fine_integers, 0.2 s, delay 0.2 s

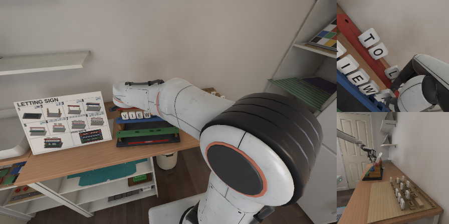R 600 82 197, 10 -43 -90, 98 -13 17, 0, tips 22 52 176, 23 81 178, 9 63 92, -15 60 82, -31 59 74. Base. Camera 23 138 677, 73 -18 -66, -23 -97 0
59972,8222,19678,20831,17529,-2896,0,2236,5214,17635,2286,8118,17782,946,6302,9173,-1468,5961,8152,-3097,5860,7361,0,0,0

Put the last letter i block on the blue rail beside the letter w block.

59975,8358,18892,20915,17622,-2838,0,2333,5815,17457,2342,7697,17648,935,6261,9224,-1412,5923,8139,-3042,5860,7346,10,-5,2
